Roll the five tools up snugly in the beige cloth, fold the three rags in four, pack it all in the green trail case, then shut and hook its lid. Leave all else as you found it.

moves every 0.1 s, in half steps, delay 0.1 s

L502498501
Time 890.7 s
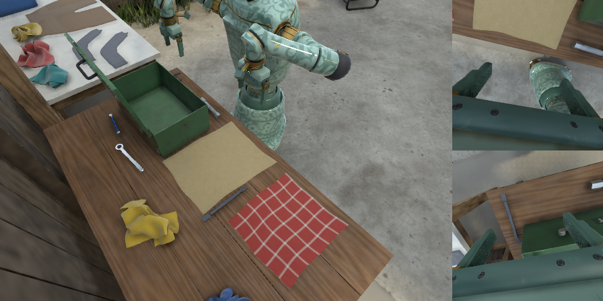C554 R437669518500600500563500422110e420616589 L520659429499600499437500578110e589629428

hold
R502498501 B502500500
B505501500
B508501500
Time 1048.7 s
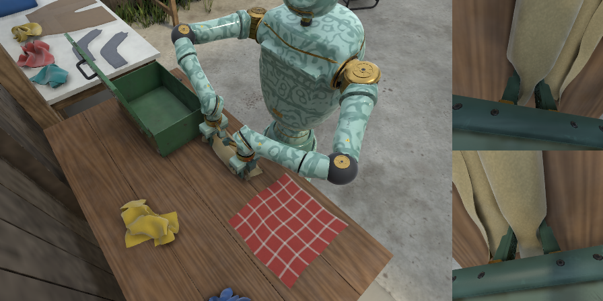C554 R485714415500600500420500439034e457628474 L513713375499600500579500561022e576649340

hold
hold
hold
hold
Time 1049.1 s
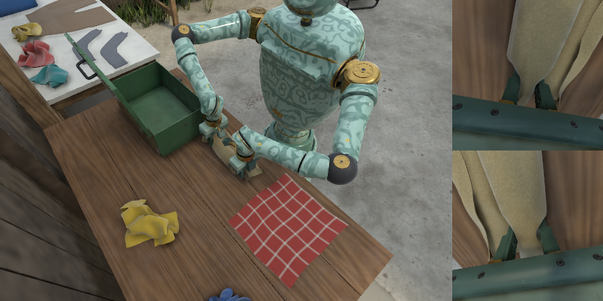C554 R485714415500600500420500440033e457628475 L513713375500600500579500561022e576649340

R500498500 L500496500
R500494500 L500492500
R500490500 L500488500
R502486501 L500486500
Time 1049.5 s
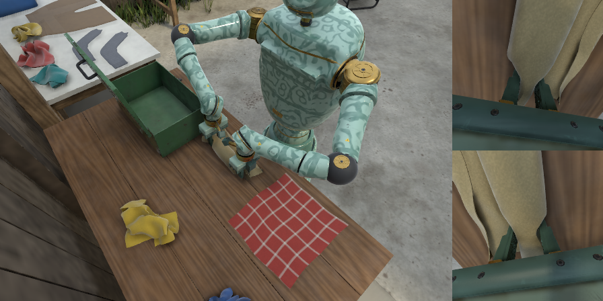C554 R485714415500600500420500440033e457628475 L513713375500600500579500561022e576649340

R502482501 L502484501
R502482501 L502484501
R502482501 L502486501
R502484501 L500486500
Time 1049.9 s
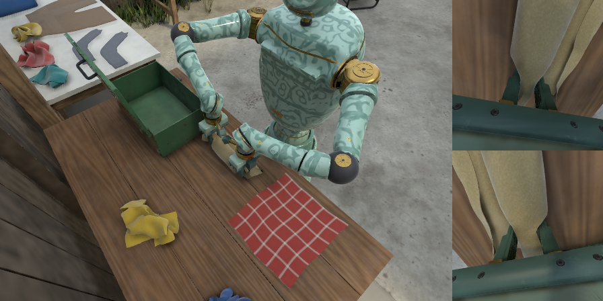C554 R485711415500600500420500439033e457626475 L513710375500600500579500561022e576647340

R500486500 L500486500
R500490500 L502488501
R502494501
hold
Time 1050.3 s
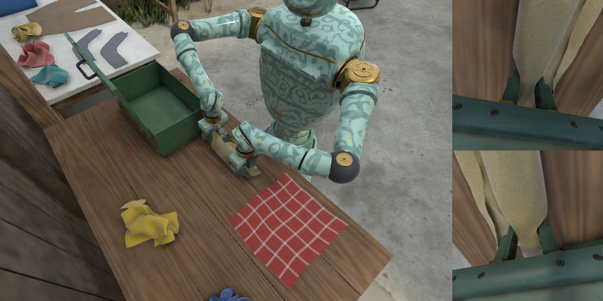C554 R485709415500600500420500439032e457624475 L513708375500600500579500561022e576646339

hold
L499498502
hold
hold
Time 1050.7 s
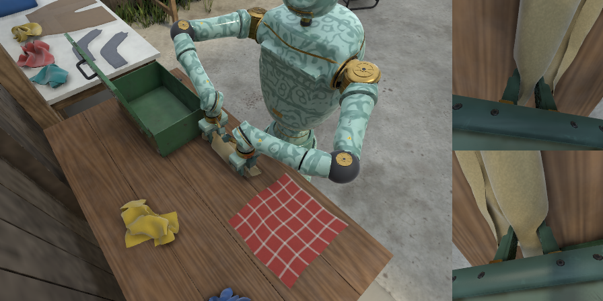C554 R485709415500600500420500439032e457624475 L513708375500600500579500561022e576646339

hold
R504496502
hold
hold
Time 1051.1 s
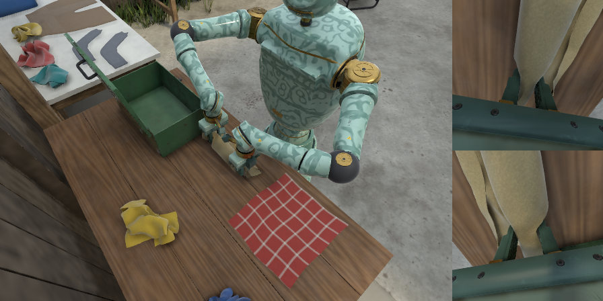C554 R485709415500600500420500439032e457624475 L513708375500600500579500561022e576646339

hold
R500486500 L500486500
R498474499 L500474500
R498462499 L498462499
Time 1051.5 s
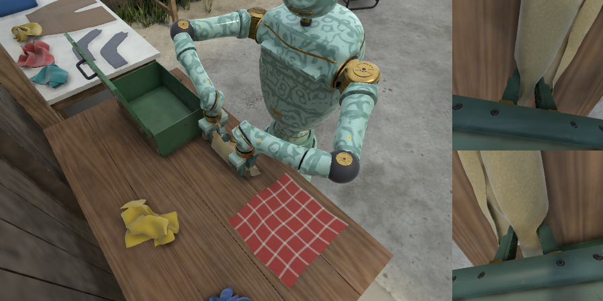C554 R485707415500600500421500439032e457624475 L512707375500600500579500561022e576645339

R498456499 L498456499
R496452498 L498452499
R496452498 L497452496
R496454498 L497454496
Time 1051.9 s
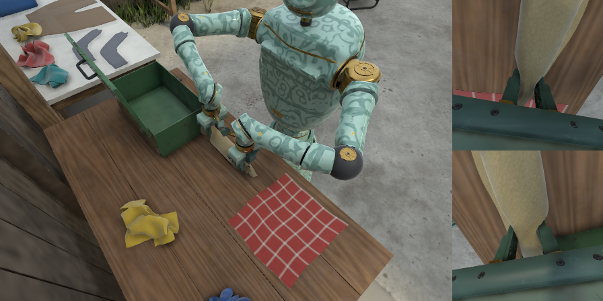C554 R484699414500600500421500439032e457619477 L512698375500600500579500561022e575640339

R498456499 L498456499
R498462499 L498462499
R498472499 L498472499
R500486500 L500486500
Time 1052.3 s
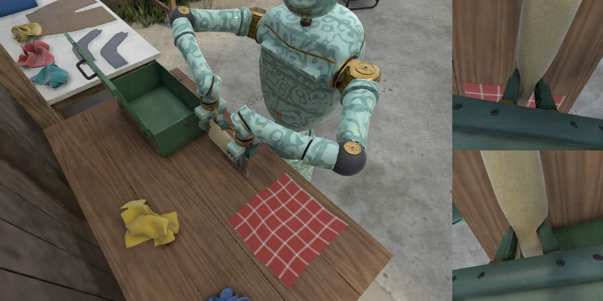C554 R483691414500600500421500439032e458614478 L511690374500600500580500561022e575634338

hold
R502496501498500499500
hold
hold
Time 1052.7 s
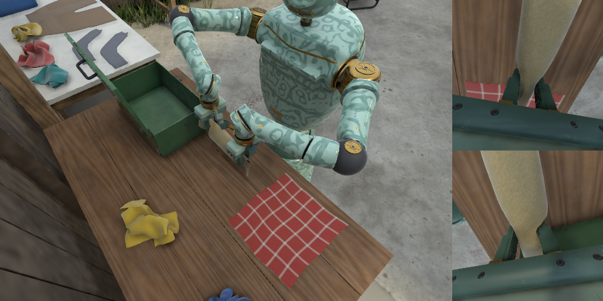C554 R483690414500600500420500439032e458613479 L511689374500600500579500561022e575633338

hold
hold
hold
hold
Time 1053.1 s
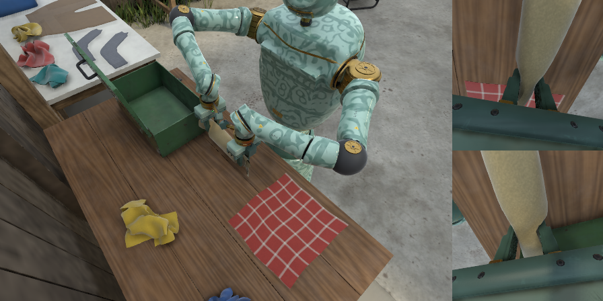C554 R483690414500600500420500439032e458613479 L511689374500600500579500561022e575633338

hold
hold
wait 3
R504508502 L503506504
R505518503 L504518504
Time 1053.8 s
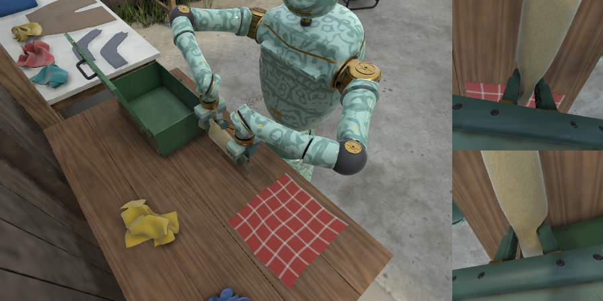C554 R483690414500600500420500439032e458613479 L511689374500600500579500561022e575633338

R508528506 L507528508
R512532508502500501500 L511530510
R516530513 L516530513
R520528514 L520528514
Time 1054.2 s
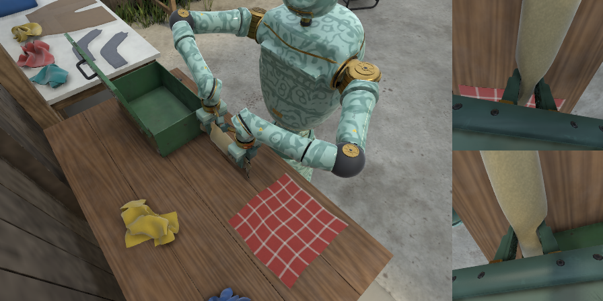C554 R485696414500600500420500440032e458617478 L512695375500600500579500561022e575637338

R522526518 L522526518
R523524521 L524526519
R525524522 L525524522
R526522520 L527522523
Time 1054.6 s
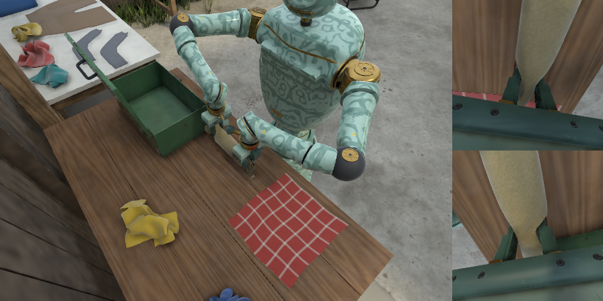C554 R489702418500600500420500440032e457620477 L517701379500600500579500561022e577641338

R528520521 L527520523
R528520523 L527520523
R528518523 L528518523
R528516523 L528514523
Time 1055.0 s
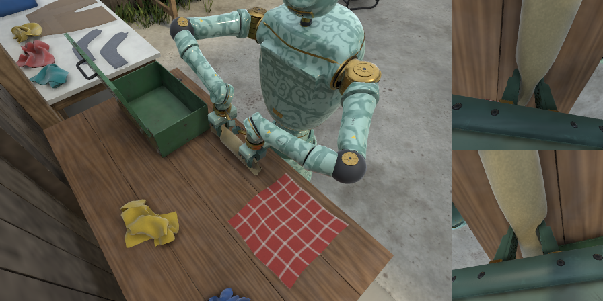C554 R494708422500600500420500440032e457623477 L522707383500600500579500561022e579644338

R528512521 L528512521
R524510519 L526510520
R520506517 L520506517e506514501
R515502514 L516504513
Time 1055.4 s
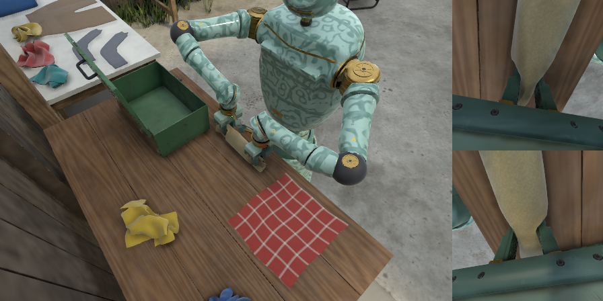C554 R500711427500600500420500440032e457626477 L528710387500600500579500561022e580646338

R509500509 L510500507501502498500
hold
R502498501 L499498502500500500500
hold
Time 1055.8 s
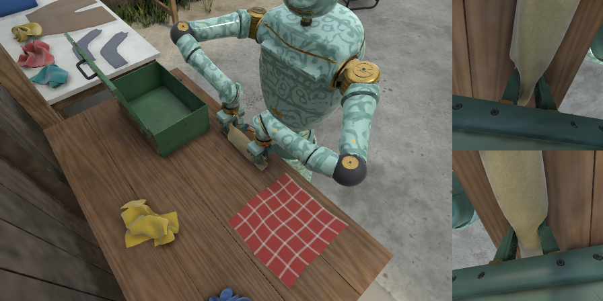C554 R502712428500600500420500439032e457626477 L530711389500600500580499560022e581648338

L502498501
hold
R500498500 L502500501
R502502501 L502502501
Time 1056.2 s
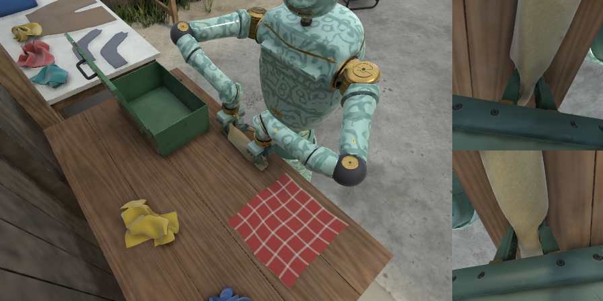C554 R502712428500600500420500439032e457626476 L530711389500600500580500561022e581648338

R501502503 L502504501
R501502503 L502504501
R501504503 L502504501
R502504501 L502504501
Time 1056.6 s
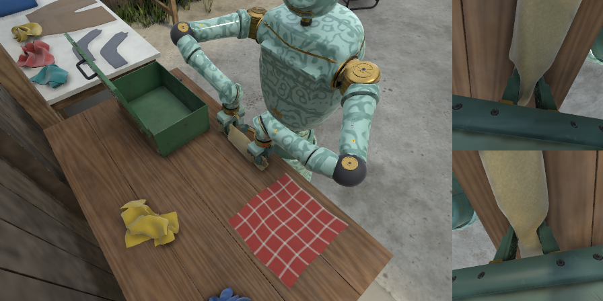C554 R502713429500600500420500440032e457627476 L530712389500600500579500561022e581648338

hold
hold
L502500501
hold
L500498500
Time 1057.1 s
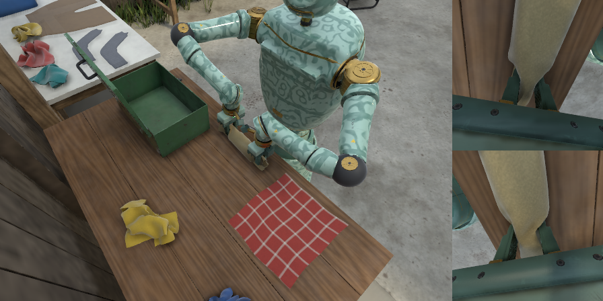C554 R502713428500600500420500440032e457627476 L530712389500600500579500561022e581649338

hold
hold
hold
hold
L500498500
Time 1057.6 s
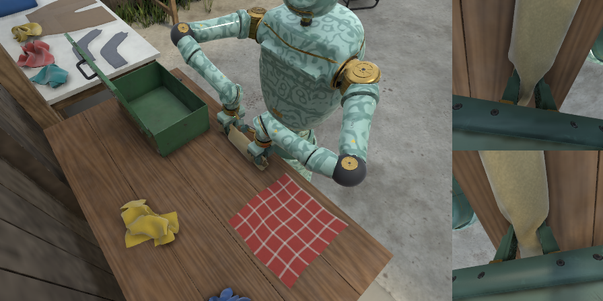C554 R502713428500600500420500440032e457627476 L530712389500600500579500561022e581649338

hold
hold
L502498501
R501502503500500500513 L502500501500500500513
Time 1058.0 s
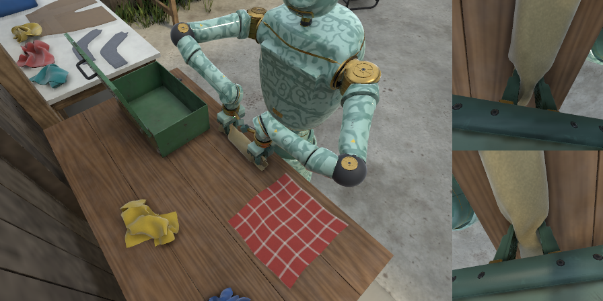C554 R502713428500600500420500440032e457627476 L530712389500600500580500561022e581648338

hold
hold
hold
hold
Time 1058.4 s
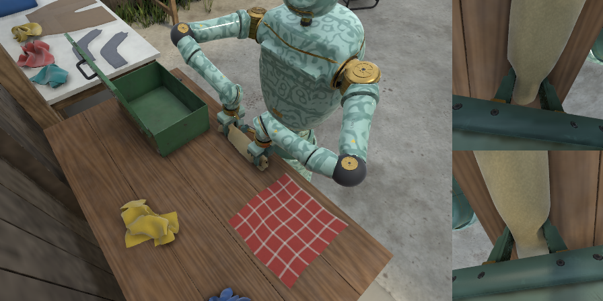C554 R502714429500600500420500440045e457628476 L530712389500600500580500561035e581649338

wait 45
R500498500500500500513 L500498500500500500515
hold
hold
hold
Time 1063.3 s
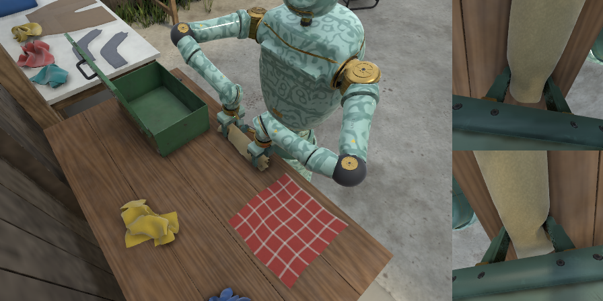C554 R502713429500600500420500440058e457627476 L530712389500600500580500561050e581648338

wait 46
R502500501500500500512 L502500501500500500515
hold
hold
hold
hold
hold
hold
hold
hold
hold
hold
hold
hold
hold
hold
hold
hold
hold
hold
hold
hold
hold
hold
hold
hold
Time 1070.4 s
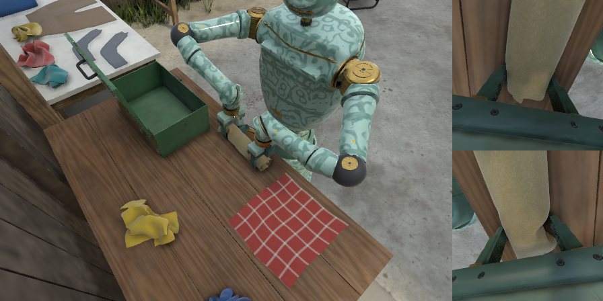C554 R502714429500600500420500440070e457627476 L530712389500600500580499561065e581649338

hold
hold
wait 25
R500478500 L500482500
R498456499 L500462500
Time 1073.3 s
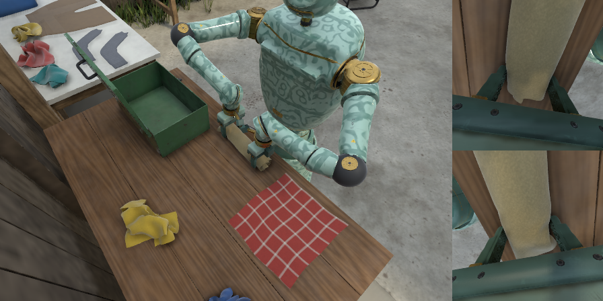C554 R502714429500600500420500440070e457627476 L530712389500600500580499561065e581649338

R496442498 L498448499
R496438496 L497442496
R488442487 L496444487
R480448478 L496450478500500500500
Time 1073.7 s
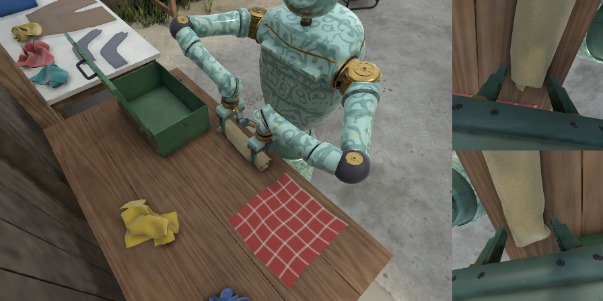C554 R501702428500600500420500440070e457620479 L530702389500600500580500561065e581641337

R469452469 L497456462
R458456459 L498460447
R448464447 L499466432
R442470442 L500472424
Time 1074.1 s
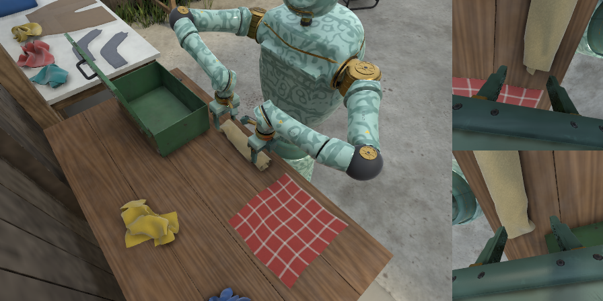C554 R495692422500600500420500440070e457614480 L529692381500600500580500561065e585635335

R449480450 L502482434
R463488463 L499490453
R480496483 L499494475
hold
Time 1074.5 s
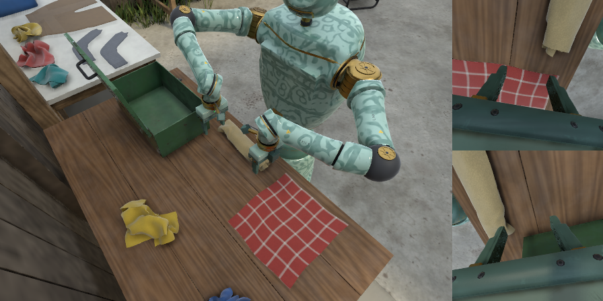C554 R484688411501600501420501440070e459613476 L529688367500600501580500560065e593633333

R500500500
hold
L502500501
hold
B500502500
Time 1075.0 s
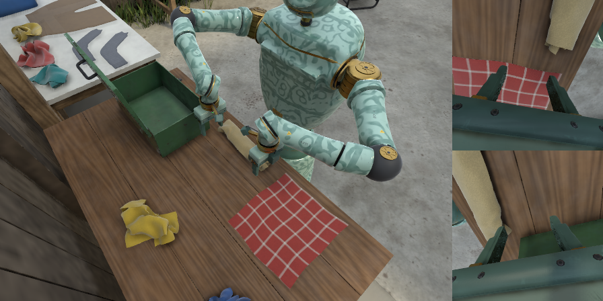C554 R483688410500600501420501440070e459613476 L529688366500600500580500561065e594633333

B501509500
B503520500
B504530501
B505539501
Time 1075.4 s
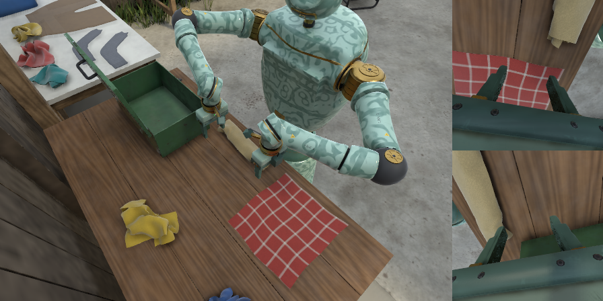C554 R486688405500600500420500440070e461613472 L532688362500600500580500561065e596633330

B506548501
B507554501
B507559501
B508562501
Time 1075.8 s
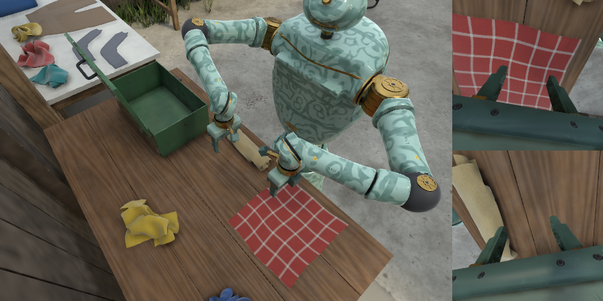C554 R498688387500600500420500439070e472613455 L543688343500600500579500561065e607633313

B508564501
B508563501
B508560501
B507556501
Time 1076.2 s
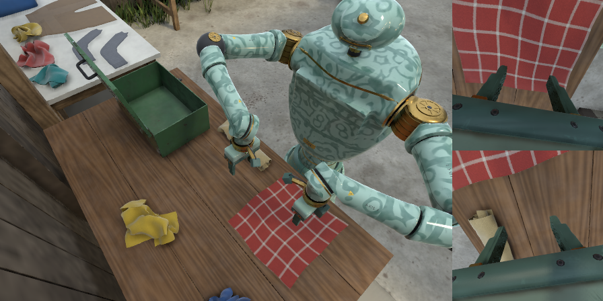C554 R512688363500600501421500439070e486613432 L558688319500600500579500561065e621633290

B506550501
B505542501
B504533500
B503524500
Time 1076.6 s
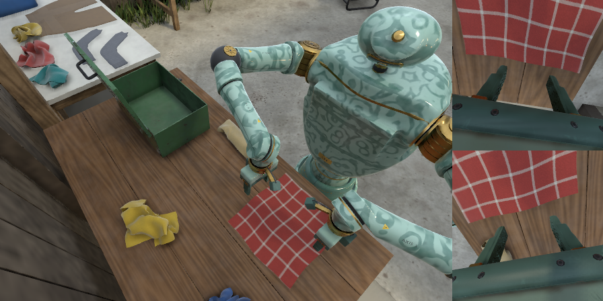C554 R523688345500600501421500439070e497613413 L569688302500600500579500561065e633633272

B502513500
hold
hold
hold
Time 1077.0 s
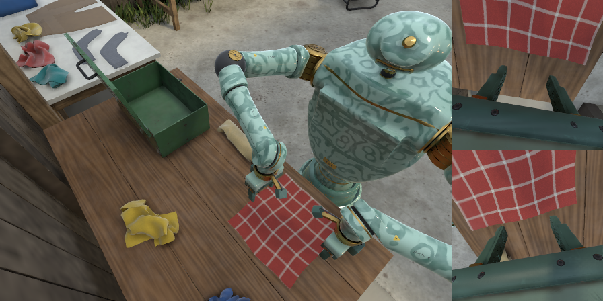C554 R526688342500600501421500439070e501613407 L571688298500600500579500561065e637633266

hold
hold
hold
hold
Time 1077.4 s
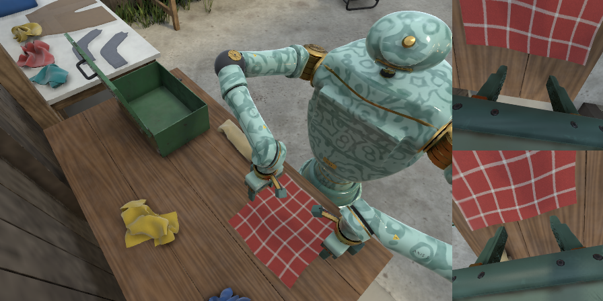C554 R526688342500600501421500439070e501613407 L571688298500600500579500561065e637633266

R512518506500500500484 L489516512500500500489
R524538510500498500500 L478536525
R529560513 L473554531500498500500
R528572512 L473566531
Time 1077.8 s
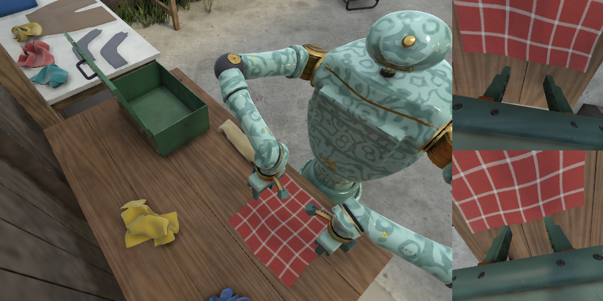C554 R529693343500600501421500438054e500615407 L568693302500600500579500561054e633635267

R521578508499498502500 L482574522
R511576505 L494576512
R505562503 L500562504499498502500
R504544502 L501544503
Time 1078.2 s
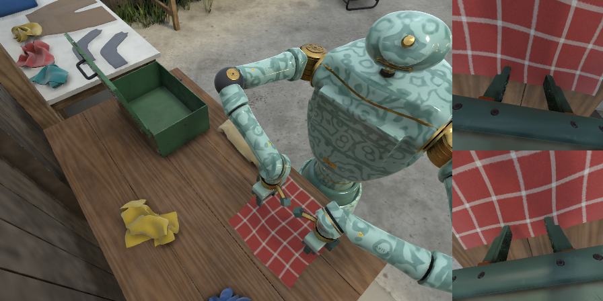C554 R532710345500600500422500438054e500624403 L565709306501600500578499562054e627644269

R501522503 L500522500
L500508500
hold
hold
hold
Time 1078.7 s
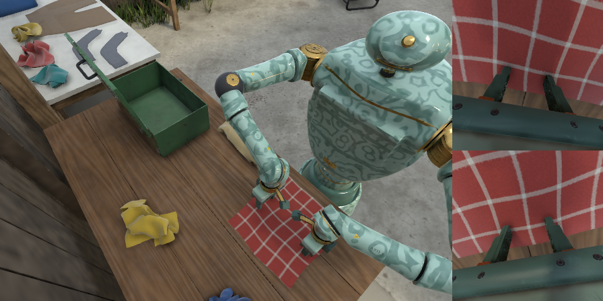C554 R532714345499600500422500438054e500628402 L564713306500600500578500563054e627648270

hold
hold
R501498498
hold
R500500500
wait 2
L502500501
R502502501 L502502501
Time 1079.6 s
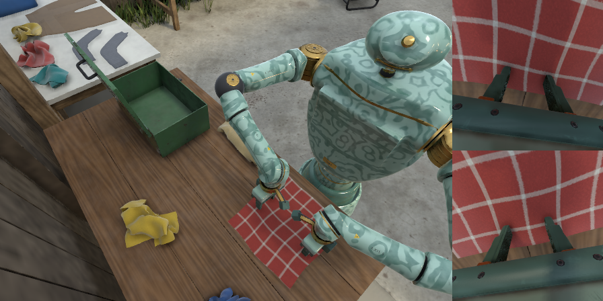C554 R532714344499600500422500438054e500628402 L564713306500600500578500563054e627648270

R502504501 L502504501
R500506500 L500504500
R500504500500500500492 L500504500500500500492
hold
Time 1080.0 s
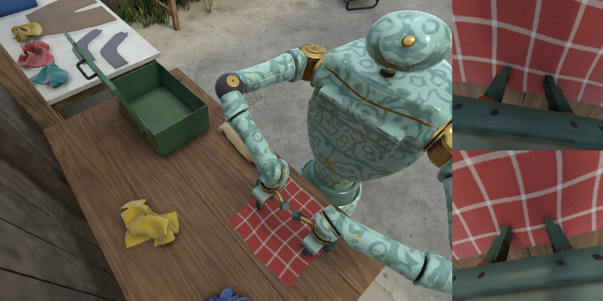C554 R532715344500600500422500438054e501629402 L565714306500600500578500563054e627649270

hold
R500502500
R500504500 L502504501
hold
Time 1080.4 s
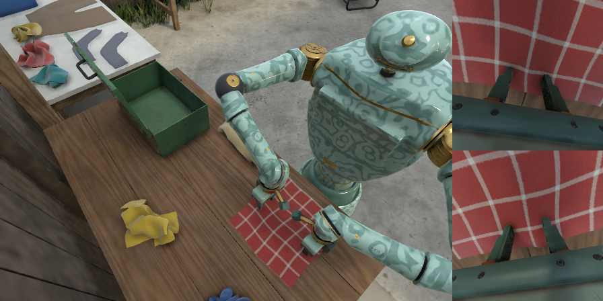C554 R532715344500600500422500438047e501629402 L565714305500600500578500563046e627649270

L502506501
hold
hold
hold
L502504501
hold
hold
hold
L502506501
hold
hold
R500506500
L502504501
R500504500
hold
L502506501
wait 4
L502504501
hold
R500506500
L502506501
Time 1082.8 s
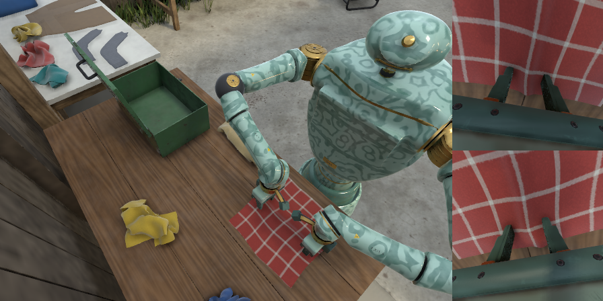C554 R532715344500600500422500438047e501629402 L565714306499600500578501563046e627649270

R500504500
hold
hold
hold
hold
hold
L502504501
R500506500
L502506501
R500504500
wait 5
R500506500
L502504501
R500504500
L502506501
hold
R500504500498500499490 L502506501501500498490
R500506500498500499490 L502506501501500498490
hold
hold
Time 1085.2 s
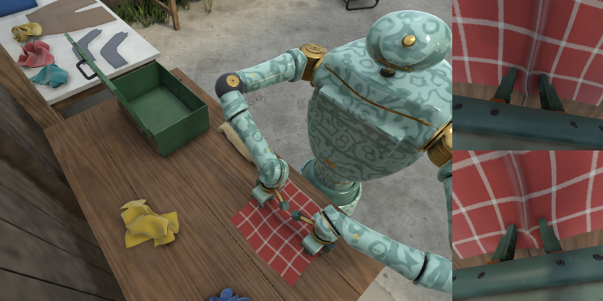C554 R532715344500600500422500438037e500629402 L565714306500600500578500563036e627649270

R500504500500500500493 L502504501500502500493
L502506501
L502506501501500498500
hold
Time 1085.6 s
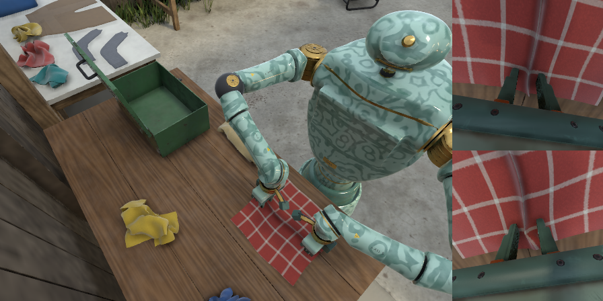C554 R533715344500600500422500438030e500629402 L565714306499600499578501562029e627649270

R500506500500500500492 L500506500500500500491
L500504500500500500500
R499504502
L502506501
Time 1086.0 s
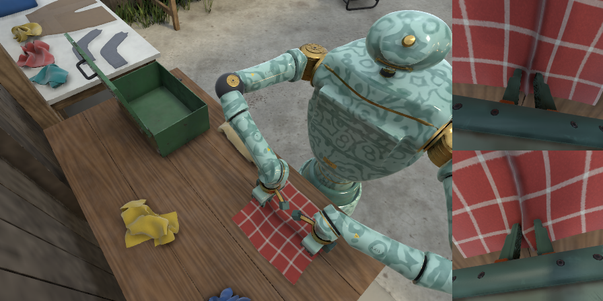C554 R533715344500600500422500438022e500629402 L565714306500600500578501563021e627649270

R500504500500500500492 L502506501500500500492
hold
R500506500
hold
R500504500500500500493 L500504500501500498493
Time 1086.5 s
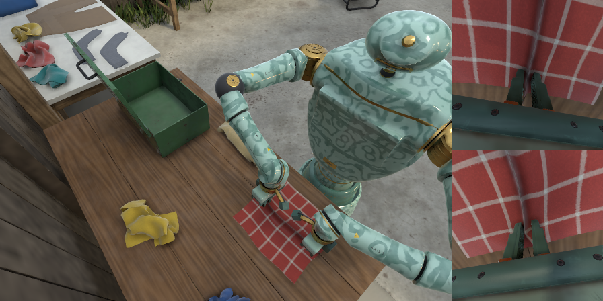C554 R533715344500600500422500438014e500629402 L565714306499600499578501563013e627649270

R500504500500500500493 L500506500501500498493
R497506501500500500495 L500506500500500500495
hold
hold
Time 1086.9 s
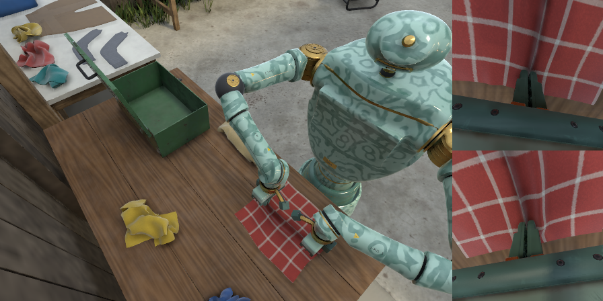C554 R533715344500600500422500438002e500629402 L565714306500600500578501563002e627649270

R500504500
hold
L502504501
R499506502
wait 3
R497486501 L500486500
R498464499 L498464499
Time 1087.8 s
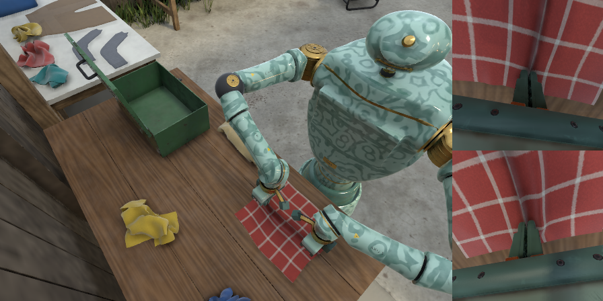C554 R533715344500600500422500438002e500629402 L565714306500600500578500563002e627649270

R500440500500498500500 L496442498501500498500
R500428500 L495428497
R496420498 L491420495
R494418499 L489418495
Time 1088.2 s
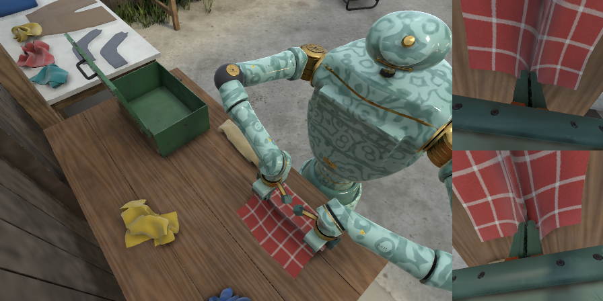C554 R532702344500600500422500437002e500622404 L564701305500600500578500562002e626642269

R487418498 L487418495
R482422495 L482422495
R476438494 L476440494
R467456494 L466458496
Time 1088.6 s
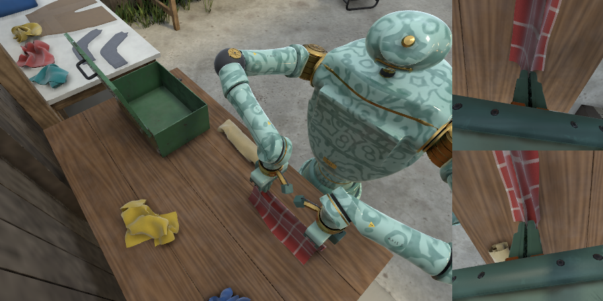C554 R529685343500600500422500437002e501612408 L560684304500600500578500562002e624631269

R449470499 L449470499
R434476502 L433476500
R421482505 L420482502
R414486506 L415488504
